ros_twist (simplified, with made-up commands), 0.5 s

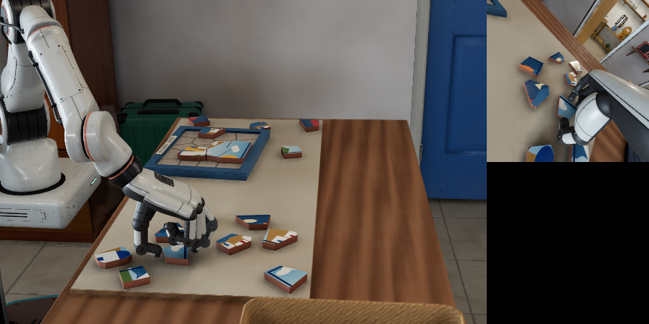R 546 -435 23, 0 0 -100, 96 29 0, 31, tips 22 30 158, 23 103 160, 8 62 106, -14 57 94, -30 56 84. Base. Camera 847 -1635 697, -13 92 -37, 99 12 -3

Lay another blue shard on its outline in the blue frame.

twist: {linear: {x: 0.000, y: 0.000, z: 0.000}, angular: {x: 0.00, y: 0.00, z: 0.00}}
gripper: {position: 0.023}
thumb: {thumb_x: 0.002, thumb_y: 0.013, thumb_z: -0.006}
index: {index_x: 0.003, index_y: -0.013, index_z: -0.006}
middle: {middle_x: 0.000, middle_y: 0.000, middle_z: 0.000}
ring: {ring_x: 0.000, ring_y: 0.000, ring_z: 0.000}
little: {little_x: 0.000, little_y: 0.000, little_z: 0.000}
cmd_vel: {linear: {x: 0.000, y: 0.000}, angular: {z: 0.000}}
